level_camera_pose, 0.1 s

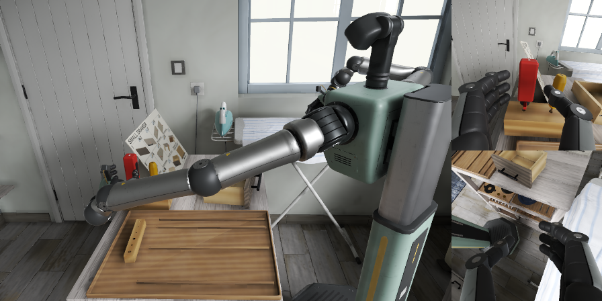R 418 488 1386, -55 77 -33, -47 4 88, 42, tips 0 -31 145, 23 29 147, 0 29 146, -23 29 147. L -377 535 969, 3 0 100, 100 -1 -3, 58, tips 0 39 145, 23 -36 146, 0 -37 146, -23 -36 146. Base. Camera 725, -1 42 91, 100 2 0
R605622596445577467453504588042t500500500i500500500m500500500r500500500 L406634492503500600600499497058t500500500i500500500m500500500r500500500 B500500500

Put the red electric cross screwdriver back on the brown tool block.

R605622597445576467453504588042i500501500 L406623488503500600600499497059t500501500r500499500
